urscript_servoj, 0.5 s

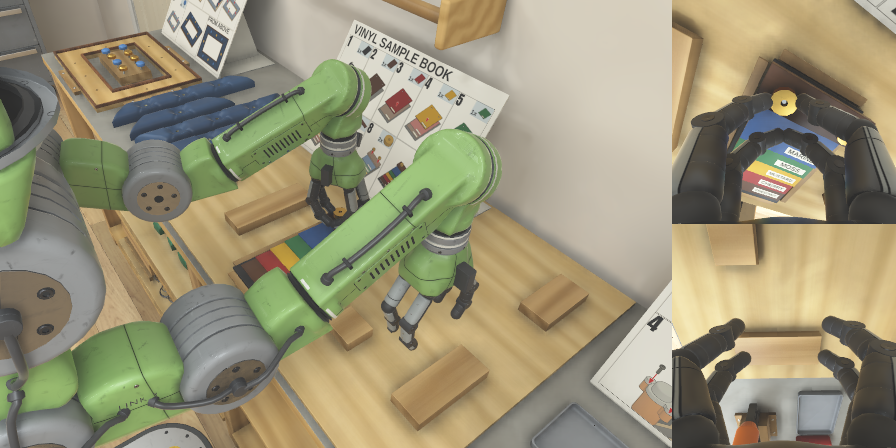R joints 4 -15 84 50 105 165 100, 493 -231 884, 0 0 -100, 100 2 0, 71, tips 18 -43 147, 18 43 147, -18 43 146, -18 -43 146. L joints -17 13 45 59 69 -159 -156, 548 55 840, 0 0 -100, 47 -88 0, 18, tips 18 17 147, 18 -17 147, -18 -6 143, -18 5 143. Torso joints 625. Base. Camera 120 -510 1447, 45 60 -66, 81 -59 2
servoj([0.0778, -0.2670, 1.4710, 0.8647, 1.8298, 2.8730, 1.7385]) # right
rq_move(112) # right
set_thumb([0.018, -0.043, 0.147]) # right
set_index([0.018, 0.043, 0.147]) # right
set_middle([-0.018, 0.043, 0.146]) # right
set_ring([-0.018, -0.043, 0.146]) # right
servoj([-0.2959, 0.2218, 0.7803, 1.0373, 1.2110, -2.7719, -2.7156]) # left
rq_move(218) # left
set_thumb([0.018, 0.017, 0.147]) # left
set_index([0.018, -0.017, 0.147]) # left
set_middle([-0.018, -0.006, 0.143]) # left
set_ring([-0.018, 0.005, 0.143]) # left
set_torso([0.625])
set_base([0.000, 0.000, 0.0000])

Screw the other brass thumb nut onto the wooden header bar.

set_index([0.018, 0.044, 0.147]) # right
servoj([-0.2994, 0.2215, 0.7765, 1.0355, 1.1923, -2.7531, -2.6868]) # left
rq_move(208) # left
set_thumb([0.019, 0.020, 0.147]) # left
set_index([0.018, -0.021, 0.147]) # left
set_middle([-0.018, -0.009, 0.143]) # left
set_ring([-0.018, 0.009, 0.143]) # left
set_base([0.000, 0.000, 0.0002])
